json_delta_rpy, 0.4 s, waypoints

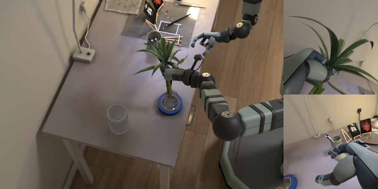R 479 -122 148, 45 76 -47, 84 -54 -7, 57, tips 12 5 104, 20 74 105, 6 74 105, -9 34 56. L 584 78 286, 57 -77 -30, -80 -59 0, 0, tips 12 -34 104, 14 -43 105, 5 -37 57, -9 -35 51. Camera 345 965 1582, 19 -48 -86, -96 -29 -5

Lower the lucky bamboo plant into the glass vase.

{"right": {"position": {"x": 0.1, "y": -0.2, "z": -0.2}, "thumb": {"thumb_x": 0.0, "thumb_y": -0.2, "thumb_z": 0.0}, "index": {"index_x": 0.0, "index_y": 0.4, "index_z": -0.1}, "middle": {"middle_x": 0.0, "middle_y": 0.2, "middle_z": 0.0}, "ring": {"ring_x": 0.0, "ring_y": 0.0, "ring_z": -0.1}}, "left": {"position": {"x": -10.0, "y": 8.9, "z": -46.9}, "rotation": {"roll": -2.4, "pitch": -2.2, "yaw": 0.1}, "thumb": {"thumb_x": 0.4, "thumb_y": -2.9, "thumb_z": -0.9}, "index": {"index_x": 0.2, "index_y": 3.1, "index_z": -1.2}, "middle": {"middle_x": 0.0, "middle_y": 0.0, "middle_z": 0.2}, "ring": {"ring_x": 0.0, "ring_y": 0.0, "ring_z": 0.1}}}
